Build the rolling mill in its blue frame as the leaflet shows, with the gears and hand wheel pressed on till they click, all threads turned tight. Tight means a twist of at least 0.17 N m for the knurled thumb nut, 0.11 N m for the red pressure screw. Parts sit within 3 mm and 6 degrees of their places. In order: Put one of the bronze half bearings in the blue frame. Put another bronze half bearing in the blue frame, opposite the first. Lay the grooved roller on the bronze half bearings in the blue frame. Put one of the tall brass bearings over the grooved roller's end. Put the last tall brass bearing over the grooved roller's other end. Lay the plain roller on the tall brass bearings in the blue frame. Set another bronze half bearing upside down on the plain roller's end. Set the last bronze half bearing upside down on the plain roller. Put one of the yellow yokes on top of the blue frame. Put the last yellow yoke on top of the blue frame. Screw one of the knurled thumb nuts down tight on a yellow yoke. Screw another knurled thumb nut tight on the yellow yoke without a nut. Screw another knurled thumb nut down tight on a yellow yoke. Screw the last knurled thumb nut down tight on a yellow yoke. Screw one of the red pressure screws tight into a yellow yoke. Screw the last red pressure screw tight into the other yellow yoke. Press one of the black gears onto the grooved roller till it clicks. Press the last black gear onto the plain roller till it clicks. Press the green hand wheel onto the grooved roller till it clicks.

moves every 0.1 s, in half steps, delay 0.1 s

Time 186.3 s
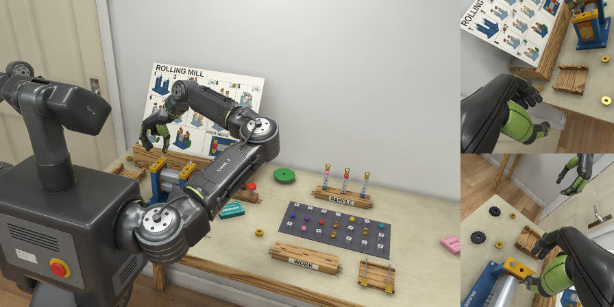C530 R446654522501600502406500535038t515521624i524573625m506573625r490540566l478539559e520612460 L370651550500600500409500459036t515479624i521428625m504427625r488427622l473425609e305634490

hold
R523498486500502500500t500501500i500501500
R548498473500504500500t501508499i499498500m500497500r500500499
R572498461500506500500t500501500i500501500m501500500r500501500
R583498454500508500500t501509498i500496499m500496499r500501499l501500499e554506437
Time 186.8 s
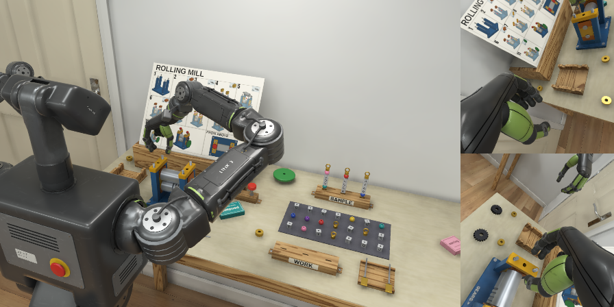C530 R450654520501600502407500537035t515523624i524573625m506572625r490540566l478539559e524613457 L370651551500600500409500459036t515479624i521428625m504427625r488427622l473425609e305634490

R591498448499508502500t499497500i500499500m500501500r500500501l501500500e555506429
R595498447498508501500
R600498446498508499500i500501501m500501501l500500501
R598500446498508499500
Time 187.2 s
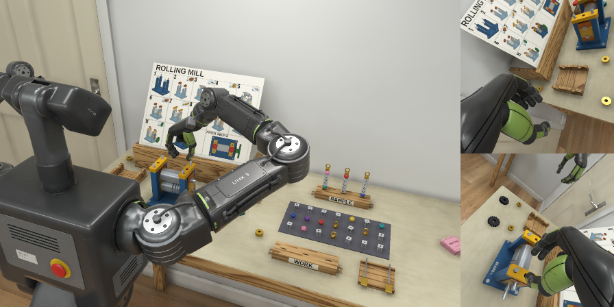C530 R469654510500600502409499542032t515524624i524571625m506572625r490540566l479539559e537615442 L370650550500600500409500459036t515479624i521428625m504427625r488427622l473425609e305634490

R598498446498508499500e538518415
R595500447498510499500e529512419
R597502448498510499500
R598506446498508499500
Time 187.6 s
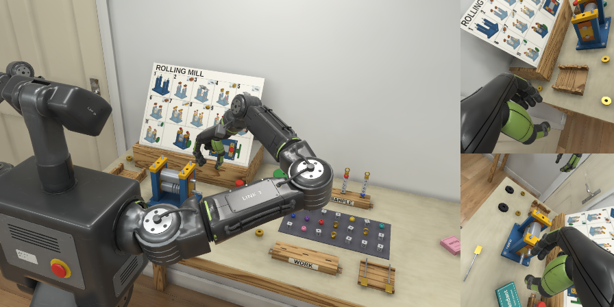C530 R490654499500600501412500548035t515522624i524572626m506572626r490540567l479539560e545619424 L370651550500600500409500459036t515479624i521428625m504427625r488427622l473425609e305634490

R593522448498508499500
R585542452500508500500
R575564458500506500500
R565576463498506499500
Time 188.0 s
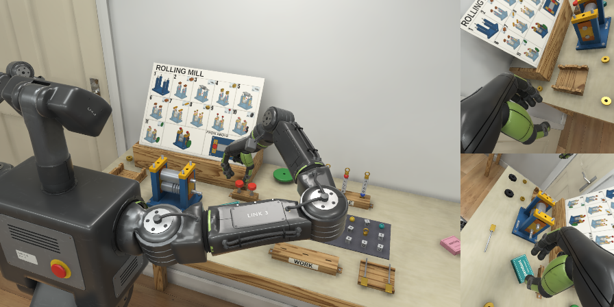C530 R510659489500600501416499554035t515522624i524572626m506572626r490540567l479539560e549626407 L370651550500600500409500459036t515479624i521428625m504427625r488427622l473425609e305635490

R558578467498506499500
R548572471
R535566479500502500500
R520558487
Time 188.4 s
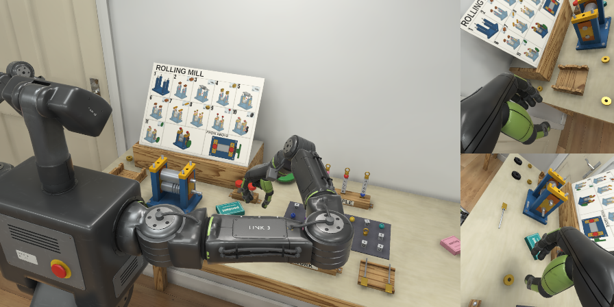C530 R523675482500600500418500557035t515522624i524572626m506572626r490540567l479539560e549632397 L371651550500600500409500459036t515479624i521428625m504427625r488427622l473425609e305635490

R509550492e498504493
R501542496
R498524499
hold
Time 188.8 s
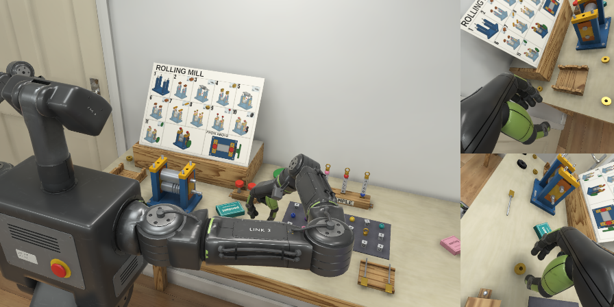C530 R526687481499600500418499557035t515522624i524572626m506572626r490540567l479539560e549634395 L371650550500600500409500459036t515479624i521428625m504427625r488427622l473425609e305634490

hold
hold
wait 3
R498496499
hold
